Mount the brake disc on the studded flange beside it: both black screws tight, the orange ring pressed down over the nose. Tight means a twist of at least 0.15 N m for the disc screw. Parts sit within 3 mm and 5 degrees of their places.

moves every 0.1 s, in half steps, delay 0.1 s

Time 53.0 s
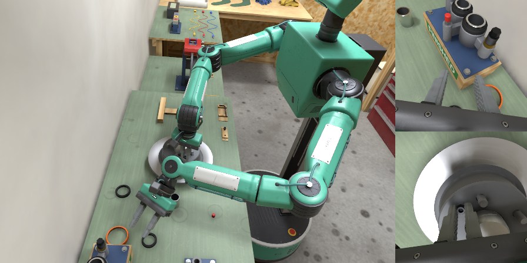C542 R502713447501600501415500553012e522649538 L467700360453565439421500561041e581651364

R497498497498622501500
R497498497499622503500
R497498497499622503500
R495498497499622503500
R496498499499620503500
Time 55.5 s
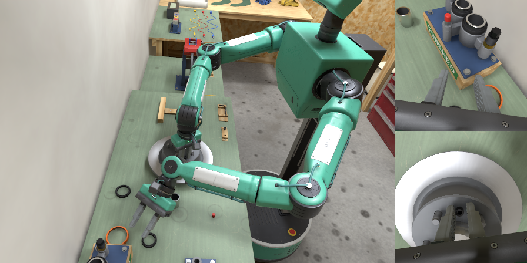C542 R502714446500600500431500428018e522645537 L467700360453565439421500561041e581651364

R501496504501378502500
R501496502500378500500
R503498501500378500500
R503498501500378500500
R503498503500378500500
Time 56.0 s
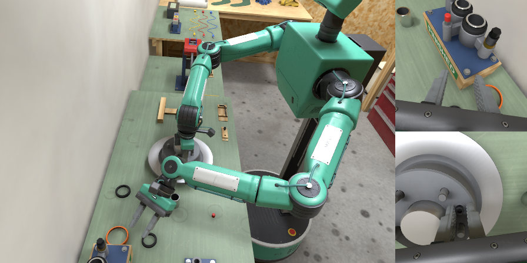C542 R502714446500600500535500406018e521643537 L467700360453565439421500561041e581651364

R503498503500378500500
R501498504501386502500
R501498502501426502500
hold
R503498503500496500500
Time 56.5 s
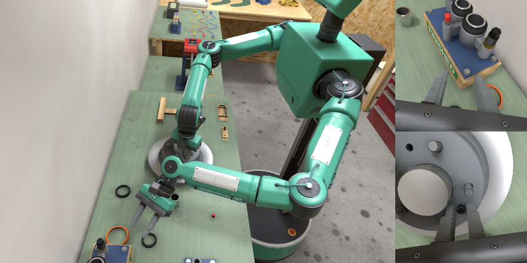C542 R502714446500600500590500457018e521642537 L467700360453565439421500561041e581651364

R501496504
R501496504500508500482
R501498502500550500500
R503498501500594500500e505514496
R503498501500616500500
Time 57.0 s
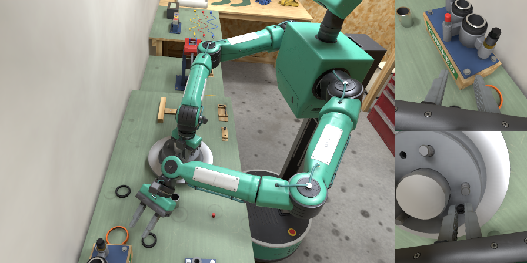C542 R502714447500600500571500429011e521643537 L467700360453565439421500561041e581651364

R503498501498620501500
R503498501498618501500
R504498501498620501500
R504498499497622499500
R504498499497620499500
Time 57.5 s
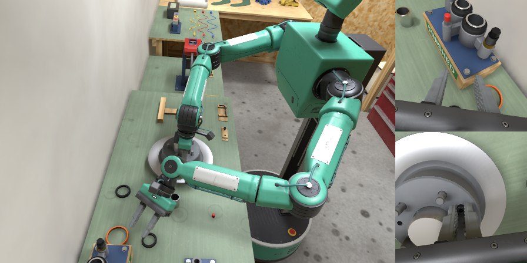C542 R501714447500600501468501405011e521644538 L467700360453565439421500561041e581651364

R503498497497620499500
R503498497498618501500
R503498495498620501500
R501498496498622501500
R501498496496620501500e504520494
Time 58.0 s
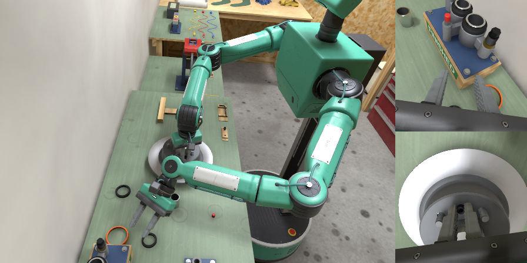C542 R502714448500600502401501485011e522646537 L467700360453564439421500561041e581651364

R500498494496620501500
R498498494496620501500
R498498494496620501500
R496498495497622503500
R496498495497620503500
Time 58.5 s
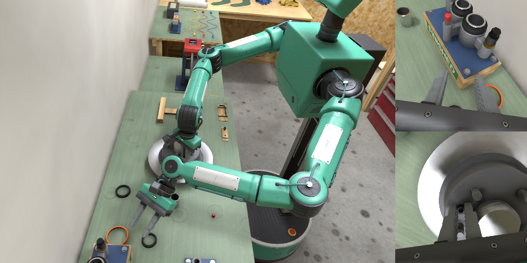C542 R502714447501600501442500582011e523650537 L467700360453564439421500561041e581651364

R495498497497620503500
R495498497499620503500
R495498497499620503500
R496498499499622503500
R496498499499622503500
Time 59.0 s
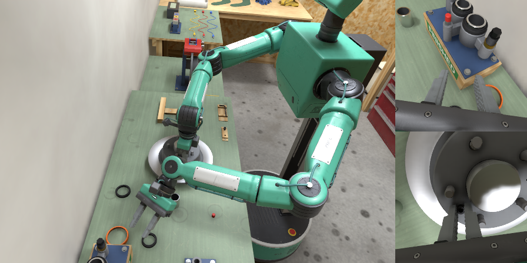C542 R502714447501600501546499589011e523653537 L467700360453565439421500561041e581651364

R496498501499616503500
R496498501499594503500
R497498503499570503500e507518496
R497498503498550501500
R498498501498534501500
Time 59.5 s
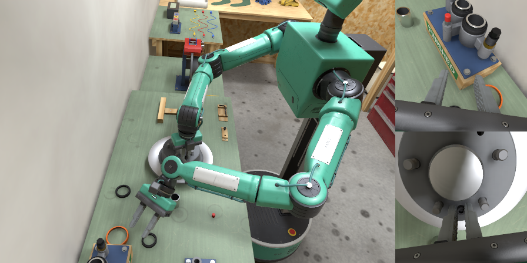C542 R502714447500600500595500531012e524657538 L467700360453565439421500561041e581651364

R498498501500518500500
hold
hold
R501498502500500500500
hold
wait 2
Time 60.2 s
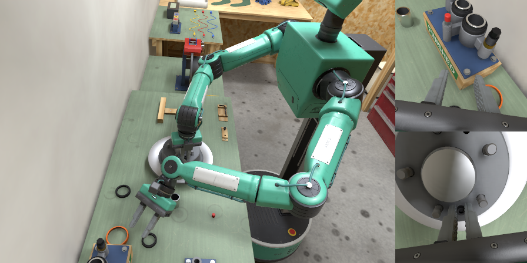C542 R502714447501600501597499524012e525657537 L467700360453565439421500561041e581651364

R503498503
hold
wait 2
R503498501500500500510
R503498501500500500506
hold
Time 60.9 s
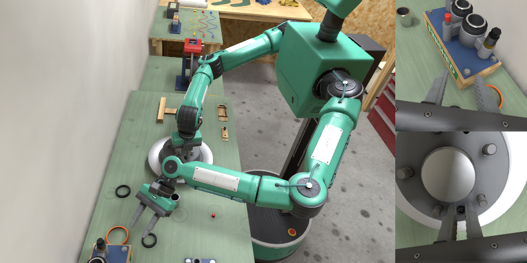C542 R502714447501600501597499524018e525657537 L467700360453565439421500561041e581651364

R501498504
hold
R501494502
R498488501498500501500
R501476502499498503500
R504462507499494503508
R512454517500482500500
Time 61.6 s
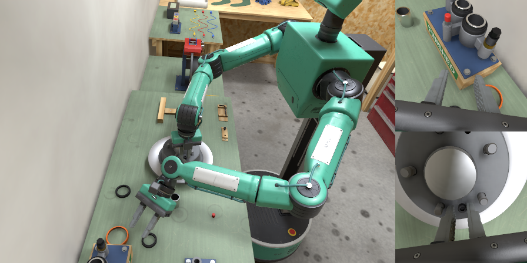C542 R502711447500600500597500525018e524655538 L467700360453565439421500561041e581651364

R521456531500464500500
R535468547500440500500
R544482563500420500500
R552494573500406500500
R557500580500398500500
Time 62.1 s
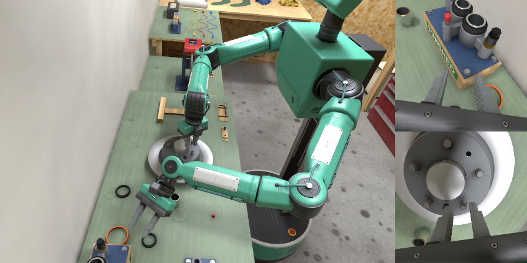C542 R509703458499600500573501569026e519652554 L467700360453565439421500561041e581651364

R559504581502394499500
R559504581502394499500
R559506581502392499500
R559506581502392499500
R559504581500392500500
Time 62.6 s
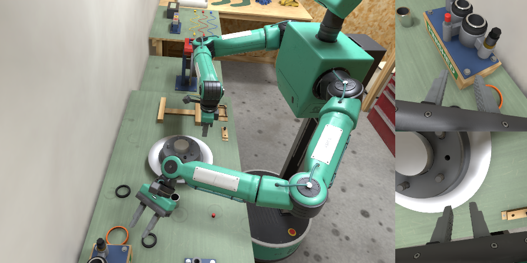C542 R524704479499600500484500599026e517650574 L467700360453565439421500561041e581651364

R557504582500394500500
R557506580502396499500
R556508578502394499500
R554514573502398499500
R548524566502406499500
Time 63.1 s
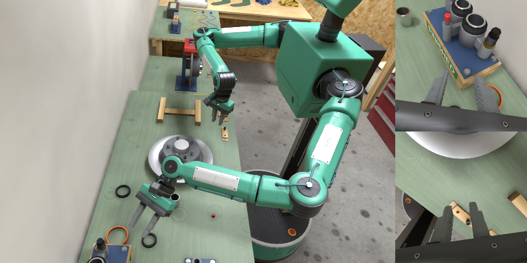C542 R539706500500600500409500542026e518647592 L467700360453565439421500561041e581651364

R541534558500412500500
R536544551500418500500
R531546542502428499500e510504528
R524544534502438499500e507502521
R517534526500452500500e507502515
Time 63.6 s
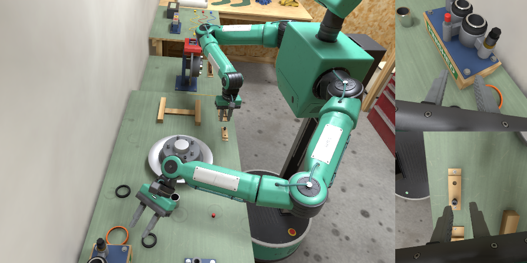C542 R548716513500600500405500469026e521648602 L467700360453565439421500561041e581651364

R513522519500468500500
R508512512500482500500
hold
R503500501500498500500
hold
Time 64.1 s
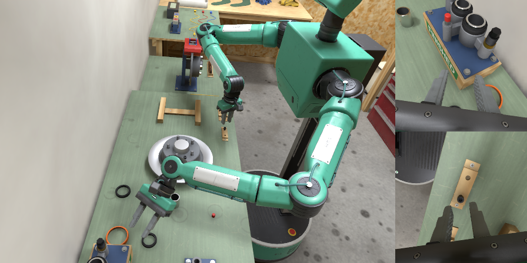C542 R550721517500600500414500450026e522649604 L467700360453565439421500561041e581651364

R501498502500500500497
R501504502500500500497
R503512501
R503522503
R503532503
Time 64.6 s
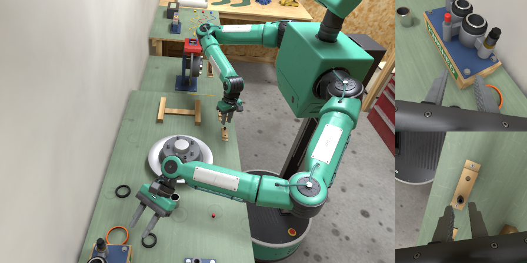C542 R550723516500600500414500449023e522650604 L467700360453565439421500561041e581651364

R501532502
R503528501
R503520501
R503514501
R501506502
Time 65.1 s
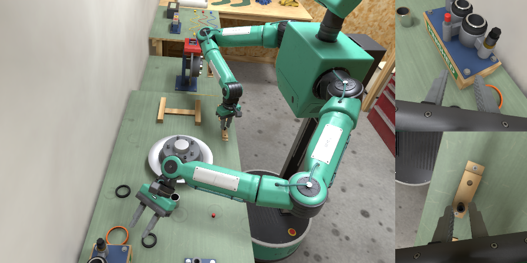C542 R550730517500600500414500449023e523654603 L467700360453565439421500561041e581651364

R501502502
hold
R503498501500500500477
hold
hold
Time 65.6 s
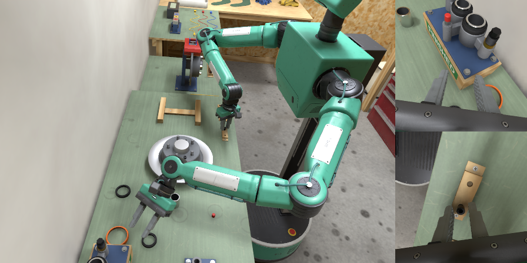C542 R550731516500600500414500449012e523655603 L467700360453565439421500561041e581651364

hold
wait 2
R501492504
R501480502498496501500
R497460497500482500500
R489440491500462500500
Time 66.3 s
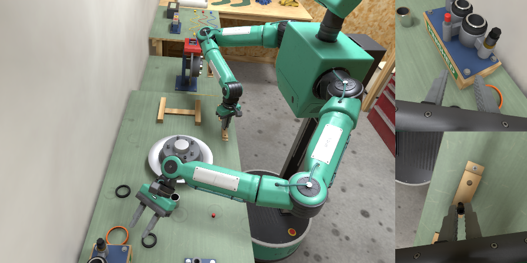C542 R550726516500600500417500445011e522652603 L467700360453565439421500561041e581651364

R473426475500436500500
R457424462500414500500
R437434445501400502500
R425448434501394502500
R416458427500392500500e483452436
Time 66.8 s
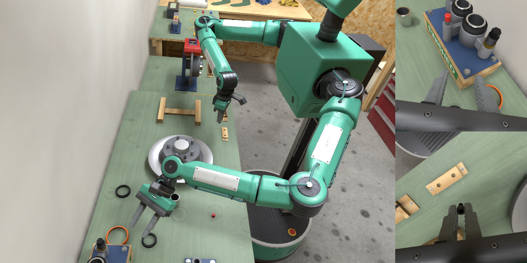C542 R537709504500600500480500402011e517635593 L467700360453565439421500561041e581651364

R413462424500390500500
R411464424499390503500
R414468426499390503500
R414478428499394503500
R419494430501402502500
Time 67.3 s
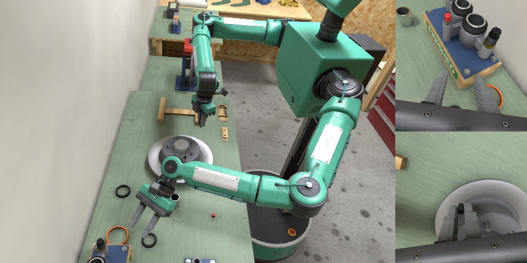C542 R513701483501600500571499430011e514628575 L467700360453565439421500561041e581651364

R435512444501422502500
R453526461499446503500
R475530481499470503500
R490524495499488503500
hold
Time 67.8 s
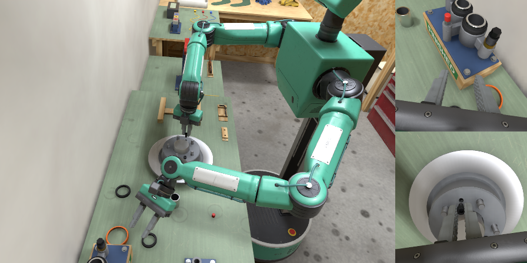C542 R502707473500600500594500467011e514632565 L467700360453565439421500561041e581651364

hold
R503500503
hold
hold
hold
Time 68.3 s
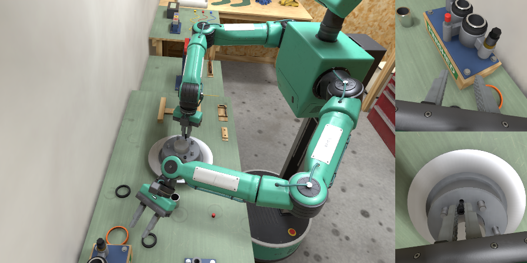C542 R502708473500600500594500467011e514633565 L467700360453565439421500561041e581651364

R503500501
R503504503
R505508503
R503508503
R503508503
R501508504
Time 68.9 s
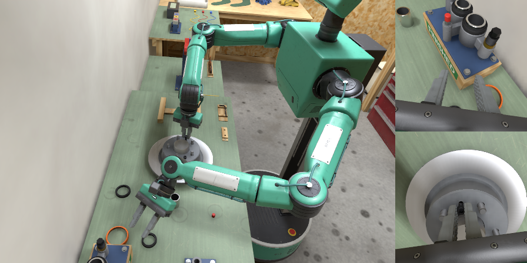C542 R502710473500600500594500467011e514634565 L467700360453565439421500561041e581651364

R501508504
R501508502
R503508501
R503506501
R503502501
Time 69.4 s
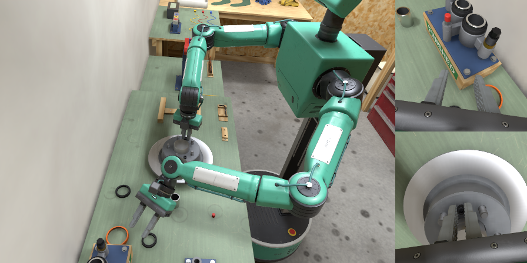C542 R502712474500600500594500467011e515635564 L467700360453565439421500561041e581651364

R503502501
hold
R503504501
R503506501
R501498502
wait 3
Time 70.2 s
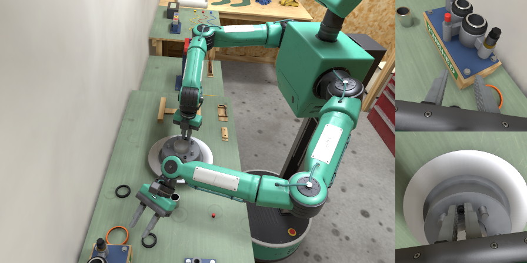C542 R502712474500600500594500467011e515635564 L467700360453565439421500561041e581651364

hold
R503498501
R503498501500508500500
R503498501500550500500
R503498501499594498500
R503498501497616499500
R503498501498620501500
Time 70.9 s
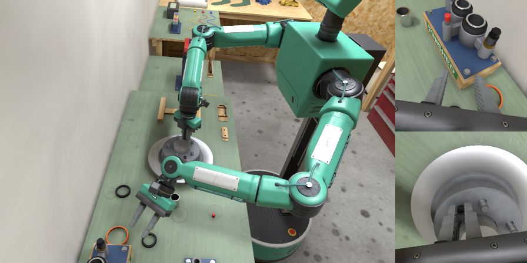C542 R502712474500600500561500421011e515636564 L467700360453565439421500561041e581651364

R503498501497620499500
R503498501497622499500
R503498501497622499500
R503498501497622499500
R503498501497622499500
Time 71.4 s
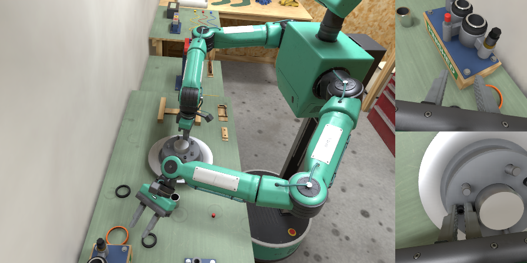C542 R502712473500600500456500410011e515638565 L467700360453565439421500561041e581651364

R503498501497622499500
R503498501499622498500
R503498501499622498500
R503498501500622500500
R503498501500622500500e501504497
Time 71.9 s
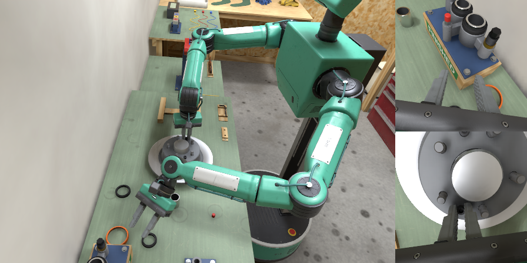C542 R502712473500600500400500501011e515640565 L467700360453565439421500561041e581651364

R503498501497620499500
R503498501497620499500
R503498501499622498500
R503498501499622498500
R501498502499622498500
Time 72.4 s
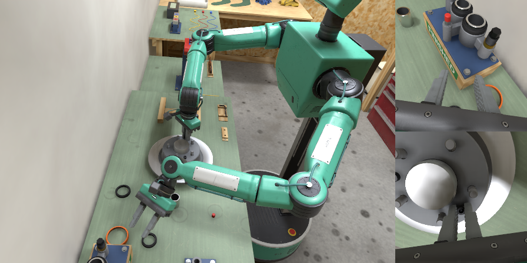C542 R502712473500600500456500590011e515642565 L467700360453565439421500561041e581651364

R501498502497622499500
R501498502498622501500
R501498502500622500500
R501498502499620498500
R503498501500606500510
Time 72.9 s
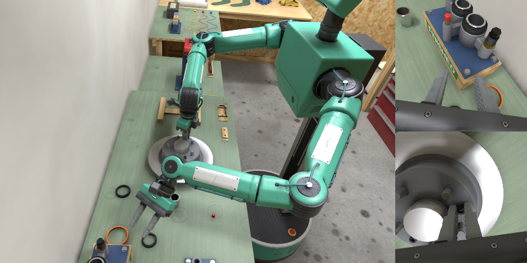C542 R502712473500600500561500579011e516645566 L467700360453565439421500561041e581651364

R503498501500524500507
R503498501500434500500
R501498504500388500500
R501498504501378502500
R501498504501378502500
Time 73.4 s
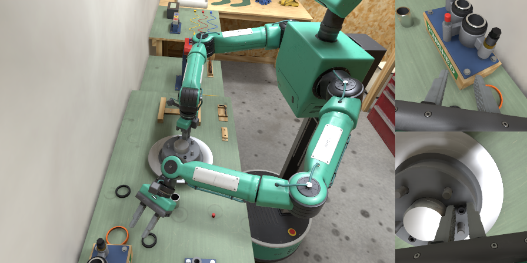C542 R502712473500600500520500598018e516644565 L467700360453565439421500561041e581651364

R503498501500376500500
R503498501500376500500
R503498501500378500500
R503498503500380500500
R501498504498380501500
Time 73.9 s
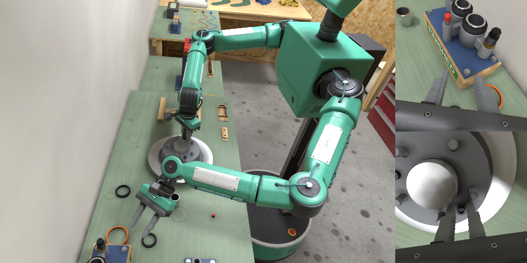C542 R502712473500600500420500560018e515641565 L467700360453565439421500561041e581651364

R501498502499380503500e498486494
R501498502501378502500
R503498501501378502500
R503498503500378500500
R503498503500380500500
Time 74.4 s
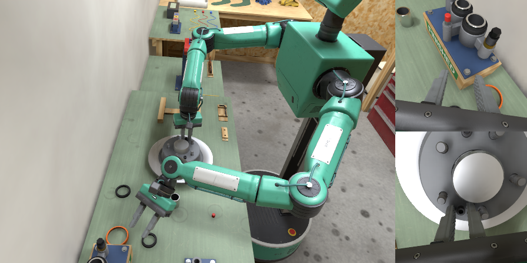C542 R502713473500600500411500455018e515638565 L467700360453565439421500561041e581651364

R501498504500378500500
R501498502501378502500
R501498502501378502500
R503498501501378502500
R503498501500378500500
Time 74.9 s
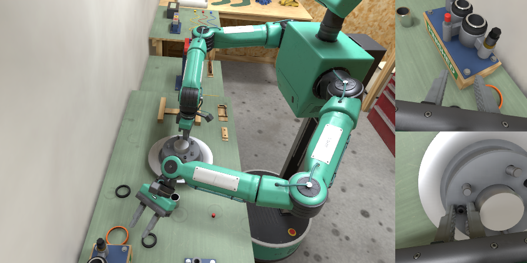C542 R502713473500600500501500400018e515637564 L467700360453565439421500561041e581651364

R503498501500378500500
R501498504501378502500
R503498503501378502500
R503498503501388502500
R503498501500428500500
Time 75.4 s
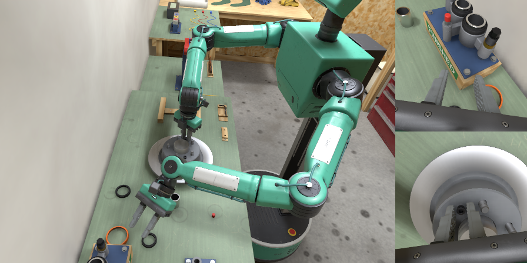C542 R502713473500600499589500455018e515636564 L467700360453565439421500561041e581651364

R501498502500472500500
hold
hold
R503498503500550500482
R503498503500600500500
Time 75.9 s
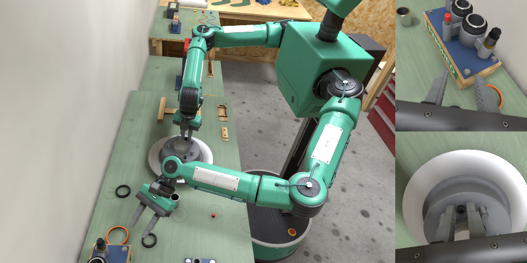C542 R502713473500600500589500455013e515636564 L467700360453565439421500561041e581651364

R503498503499620498500
R503498503499620498500
R503498501499622498500
R503498501499622498500e501502496
R503498501498622501500
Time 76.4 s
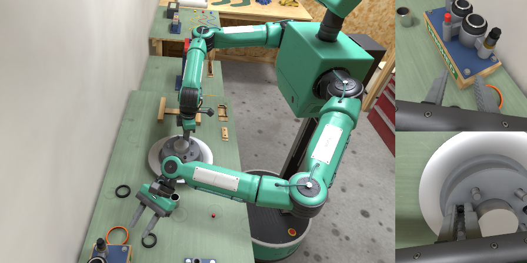C542 R502713473500600500499500400011e515637564 L467700360453565439421500561041e581651364

R503498501498622501500
R503498501497622499500
R503498501497622499500
R503498501497622499500
R503498501498622501500
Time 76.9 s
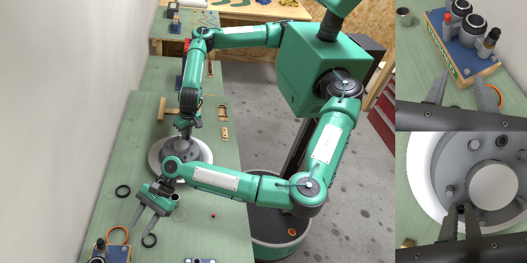C542 R502713474500600500410500457011e515638565 L467700360453565439421500561041e581651364

R503498501500624500500
R503498501499622498500
R503498501497620499500
R503498501498622501500
R503498501498622501500
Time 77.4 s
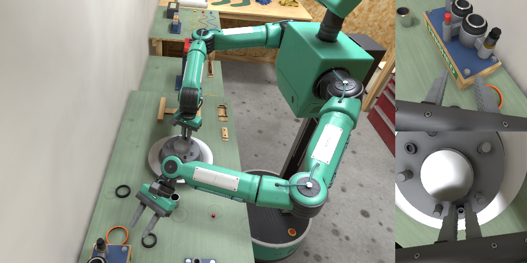C542 R502713474500600500422500562011e515641565 L467700360453565439421500561041e581651364

R501498502499622498500
R501498502499622498500
R501498502498624501500
R501498502498622501500
R501498502500622500500
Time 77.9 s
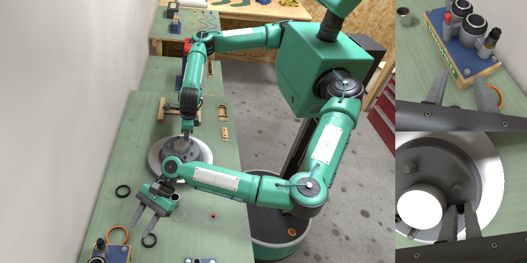C542 R502713473500600500522500598011e516644566 L467700360453565439421500561041e581651364

R501498502499622498500
R501498502500606500510
R501498504500522500507
R503498503500432500500e498488494
R503498501500386500500
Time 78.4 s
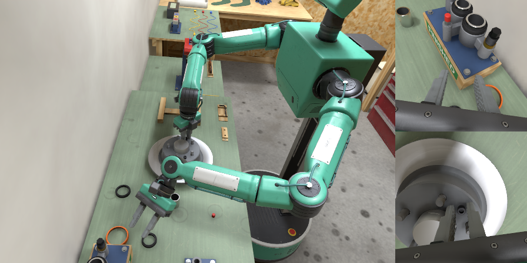C542 R502713474500600500560500580018e516645566 L467700360453565439421500561041e581651364

R503498501501378502500
R503498501500378500500
R503498503500378500500
R501498504498378501500
R501498502498378501500
